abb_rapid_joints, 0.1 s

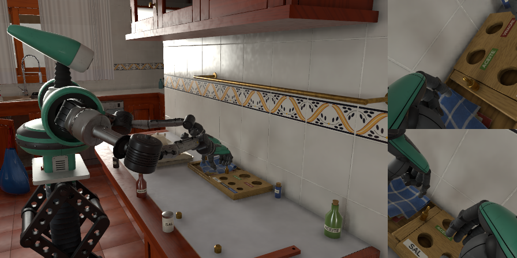R joints 63 60 -73 100 51 -28 39, 586 -186 119, 27 26 -93, 90 27 34, 28, tips 15 25 124, 21 68 126, 4 69 125, -13 69 122, -28 70 109. L joints 63 4 -55 56 34 -57 16, 656 -29 81, 8 2 -100, -90 43 -7, 56, tips 15 2 125, 15 -94 125, 6 -44 74, -10 -40 66, -22 -39 59. Torso joints 334. Base. Camera -87 -1312 591, 43 87 -23, 90 -45 -1
T_ROB_R: MoveAbsJ [62.7,60.2,-73.3,100.3,51.0,-28.1,38.7], vmax, fine, tool0;
T_ROB_R: g_MoveTo 28.2;
T_ROB_R: Set_thumb [14.8,25.3,124.3];
T_ROB_R: Set_index [20.8,68.4,125.6];
T_ROB_R: Set_middle [3.8,68.7,125.5];
T_ROB_R: Set_ring [-12.7,69.0,121.7];
T_ROB_R: Set_little [-28.0,70.2,109.1];
T_ROB_L: MoveAbsJ [62.6,4.4,-55.2,55.9,34.0,-57.1,16.3], vmax, fine, tool0;
T_ROB_L: g_MoveTo 55.6;
T_ROB_L: Set_thumb [15.4,1.6,124.5];
T_ROB_L: Set_index [15.3,-94.3,125.5];
T_ROB_L: Set_middle [6.1,-43.7,73.8];
T_ROB_L: Set_ring [-9.9,-40.1,66.1];
T_ROB_L: Set_little [-21.6,-39.1,59.0];
Set_torso [333.9];
Set_base [0.0,0.0,0.0];

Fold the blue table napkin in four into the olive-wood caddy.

T_ROB_R: g_MoveTo 28.4;
T_ROB_R: Set_thumb [14.9,25.2,124.3];
T_ROB_R: Set_middle [3.8,68.8,125.4];
T_ROB_R: Set_ring [-12.9,68.2,121.8];
T_ROB_R: Set_little [-27.9,70.3,109.1];
T_ROB_L: MoveAbsJ [62.8,3.6,-55.2,54.5,34.1,-57.0,16.2], vmax, fine, tool0;
T_ROB_L: g_MoveTo 48.5;
T_ROB_L: Set_thumb [15.4,-4.7,124.5];
T_ROB_L: Set_index [15.3,-89.7,125.5];
T_ROB_L: Set_middle [6.1,-43.5,73.3];
T_ROB_L: Set_ring [-9.9,-40.4,66.1];
T_ROB_L: Set_little [-21.2,-39.2,59.0];
